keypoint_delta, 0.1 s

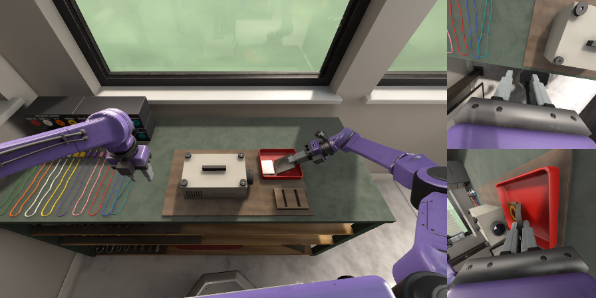R 293 658 458, -77 64 0, 64 77 0, 11. L -251 508 297, 0 100 0, 100 0 -1, 38. Base. Head -6 52. Camera 727, 0 78 62, 100 0 0

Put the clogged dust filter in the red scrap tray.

R500500499492490500509510501 L500500500500500500500500500
